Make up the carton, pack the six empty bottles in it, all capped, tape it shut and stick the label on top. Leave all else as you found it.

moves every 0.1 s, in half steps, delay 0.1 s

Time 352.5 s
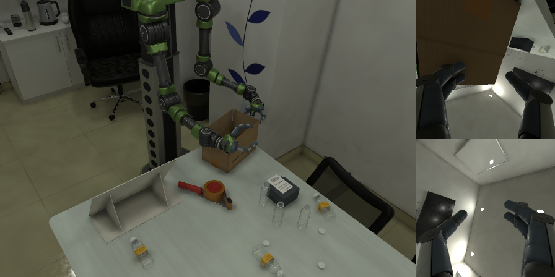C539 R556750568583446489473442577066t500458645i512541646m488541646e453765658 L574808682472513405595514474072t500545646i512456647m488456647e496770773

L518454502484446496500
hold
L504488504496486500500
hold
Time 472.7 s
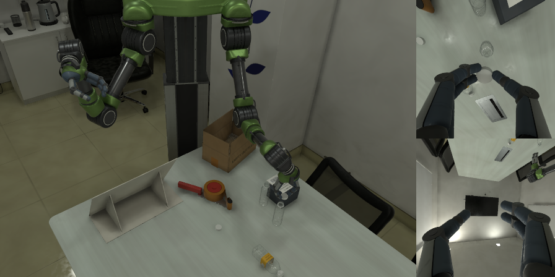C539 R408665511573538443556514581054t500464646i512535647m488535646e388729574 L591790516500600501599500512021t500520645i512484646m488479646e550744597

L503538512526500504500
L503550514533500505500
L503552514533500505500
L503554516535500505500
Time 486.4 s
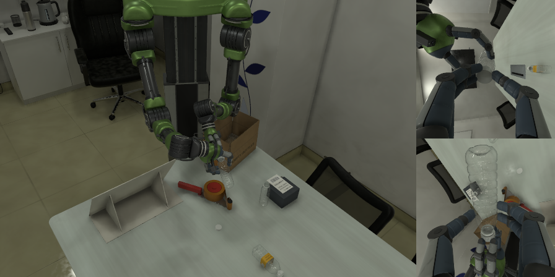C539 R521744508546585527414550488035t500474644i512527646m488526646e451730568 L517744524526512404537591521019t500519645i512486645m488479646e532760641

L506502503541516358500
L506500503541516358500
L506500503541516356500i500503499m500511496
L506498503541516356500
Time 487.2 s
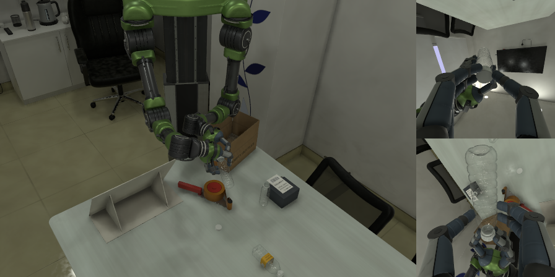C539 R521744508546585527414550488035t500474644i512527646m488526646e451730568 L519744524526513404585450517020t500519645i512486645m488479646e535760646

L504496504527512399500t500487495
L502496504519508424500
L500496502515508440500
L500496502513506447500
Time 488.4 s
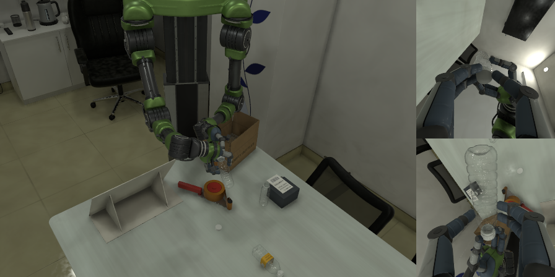C539 R521744508546585527414550488035t500474644i512527647m488527646e451730568 L520743524527513405526404495020t500519645i512486645m488479646e539760655

Rt500511497i500488496m500489497 Lt500497499i500502500m500504499
Rt500510498i500489497m500490498 Lt500501500i500499500m500499500
Rt500510498i500490497m500491498 Lt500502500i500498500m500498500
Rt500509498m500492498 Lt500503500i500497500m500497500
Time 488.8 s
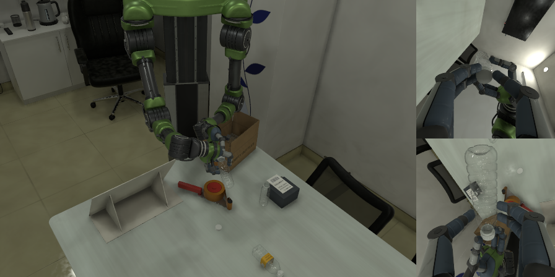C539 R521744508546585527414550488036t500473645i512526646m488526646e451730568 L520743524527513405526404495023t500521645i512484646m488477646e539760655

Ri500491497 Lt500504500i500496500m500496500
Rm500493498 Lt500511500i500484500m500488500
Ri500492498
Lm500494500
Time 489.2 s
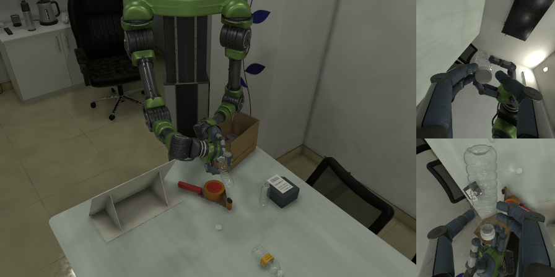C539 R521744508545585527414550488036t500473645i512527646m488526646e451730568 L520743524527512405525403495043t500530646i512472646m488468646e539760655

Lt500503500m500500501
Rt500509498 L499500506
L494498521
L489494537
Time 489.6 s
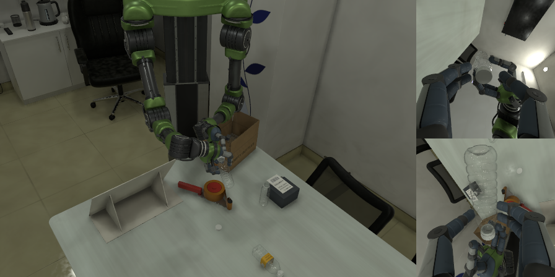C539 R521744508545585527414550488036t500473645i512527646m488527646e451730568 L519743525527512405525403495048t500533645i512468646m488468647e539760655

L481490560
R500496504 L478496570504500502500
R500486504496500498500 L484536562522498504500
R500476502492500497500 L491584537543496508500i500501501
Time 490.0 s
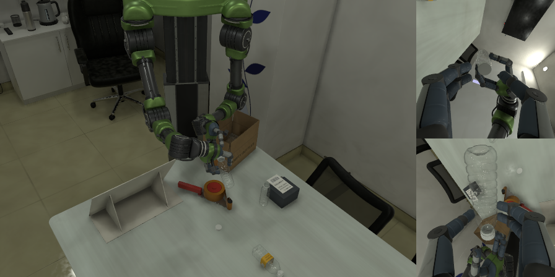C539 R521743508546585526414550488036t500473645i512527646m488527646e451730568 L517743534528515405526404492048t500533645i512468646m488468647e544759660

R500466500489500495500 L497620506561494510500
R500464500489500495500 L498636482571494511500
R500462500489500495500 L498638462575496511500
R500462500487500495500 L499636450576498513500
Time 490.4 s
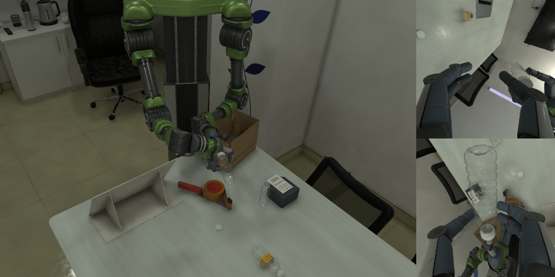C539 R521738507548585521415551485036t500473645i512527646m488527646e451730568 L517764533529549418532414460048t500533645i512468647m488468647e542759658

R500460502487498495500 L501634444576500513500
R500460502487498495500 L502634440574502515500
R500460504487500495500 L506634437574506515500
R500462502487500495500 L510634437574510517500
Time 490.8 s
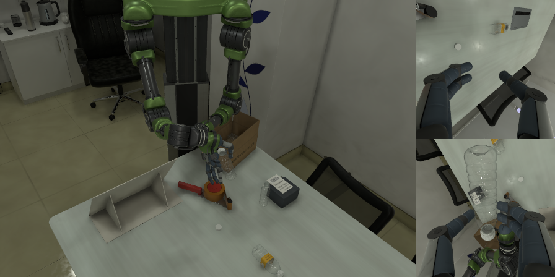C539 R522732507550585516417552480036t500473645i512527646m488527646e451730568 L517788524524580445537440429048t500533645i512468647m488468647e534760645

R500462502487500495500 L514634438574514521500
R500462502487500495500 L517632442572516523500
R498460502487500495500 L521630446569520528500
R498462504487500495500 L522620454563522528500
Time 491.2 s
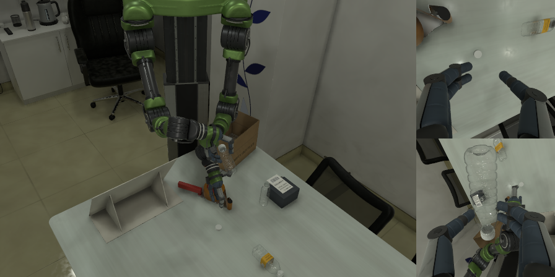C539 R522725507552585509418553477036t500473645i512527646m488527646e451730568 L520813513508599485534483408048t500533645i512468647m488468647e529757625

R498472504 L517584468544518522500
L509544485523510514500
hold
hold
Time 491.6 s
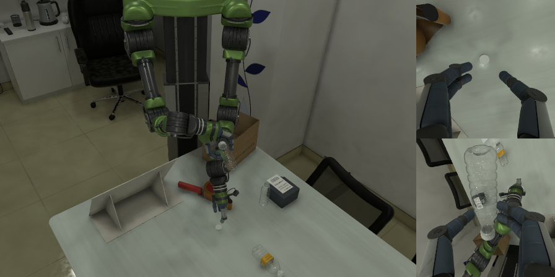C539 R522723507553584506419553475036t500473645i512527646m488527646e451730568 L522821510500600500529500404048t500533645i512468647m488468647e530753613

hold
hold
L500536502
L500574504t500496500i500505500m500505500
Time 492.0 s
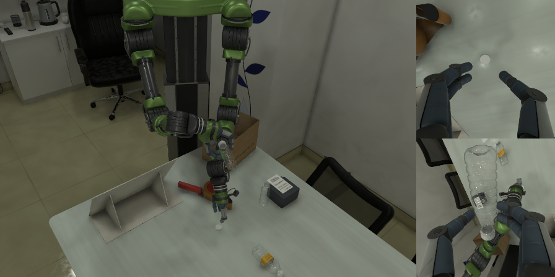C539 R522722507553584506419553475036t500473645i512527646m488527646e451730568 L522822511500600500529500404048t500533645i512468647m488468647e530753613

L499606506t500495500i500506500m500506500
L498610504t500495500i500506500
L498586504t500495500i500506500m500506500
L498556504t500495500i500506500m500506500
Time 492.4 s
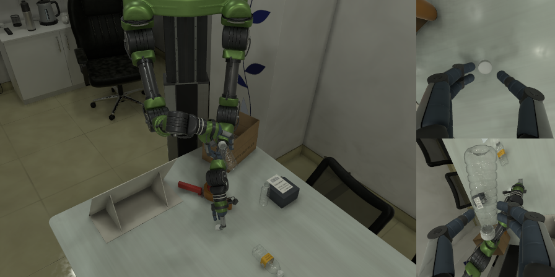C539 R522722507553584506419553475036t500473645i512527646m488527646e451730568 L521840511500600500529500404034t500527645i512476647m488475647e529751608

L500526502t500495500i500506500m500506500
Lt500495500i500506500m500506500
Lt500495500i500506500m500506500
Lt500498500i500506500m500503500
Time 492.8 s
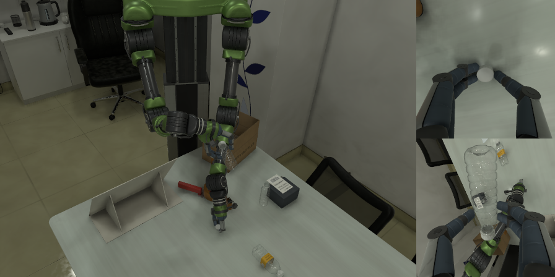C539 R522722507553584506419553475036t500473645i512527646m488527646e451730568 L522843511500600500529500404025t500522646i512481647m488480647e529750606

Li500502499m500502499
Lt500493498i500505498m500506498
Lt500487495i500509496m500510496
Lt500483494i500511496m500512496
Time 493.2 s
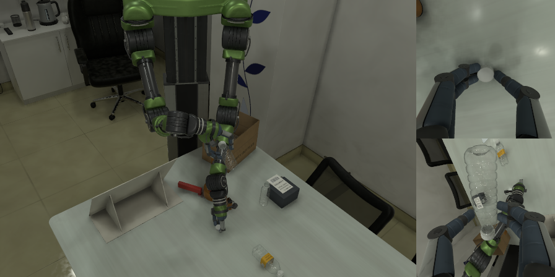C539 R522723507553584506419553475036t500473645i512527646m488527646e451730568 L522843511500600500529500404022t500521645i512483647m488481647e529750606

Lt500485494i500511496m500512496
Li500512496m500513496
L498490502
L498478502
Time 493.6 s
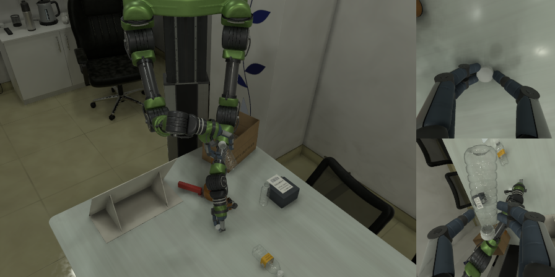C539 R522722507553584506419553475036t500473645i512527646m488527646e451730568 L522842511500600500529500404021t500520645i512483647m488481647e529750606

L498454502
L500430504
R505508528500496502500 L515408493511498511500
R511526571499490510500 L542392472529492529500
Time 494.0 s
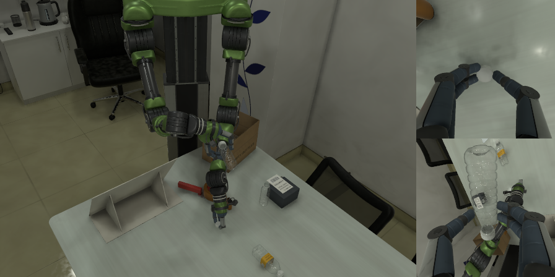C539 R522723507553584507419553475036t500473645i512527646m488527646e451730568 L522833511499600500530501404021t500520645i512483647m488481647e530752610

R519542613499484516500 L566384454541488550500
R525552636498480520500 L584380448543486568500
R526556646500478520500 L592378453535486577500
R524558650500478520500 L594372457524482582500
